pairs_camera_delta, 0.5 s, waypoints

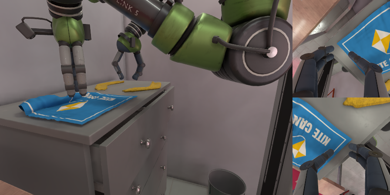R -67 -84 574, -5 97 24, 91 -6 41, 37, tips 0 -27 145, 12 26 146, -12 26 146. L -158 -24 340, 2 97 24, -41 -21 89, 36, tips 0 27 145, 12 -26 147, -12 -26 147. Base. Camera 328, -2 -97 -24

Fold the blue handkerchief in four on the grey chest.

R: position x=+8 y=-3 z=+1 rotation rx=+0.0 ry=-0.1 rz=+0.3 grip=-1 thumb thumb_x=+0 thumb_y=+0 thumb_z=+0 index index_x=+0 index_y=-1 index_z=+1 middle middle_x=+0 middle_y=-1 middle_z=+1 | L: position x=+8 y=-4 z=+1 rotation rx=+0.0 ry=+0.4 rz=+0.4 grip=+1 thumb thumb_x=+0 thumb_y=+0 thumb_z=+0 index index_x=+0 index_y=+0 index_z=+0 middle middle_x=+0 middle_y=+0 middle_z=+0 | base forward=+3 left=+2 turn_left=-0.8
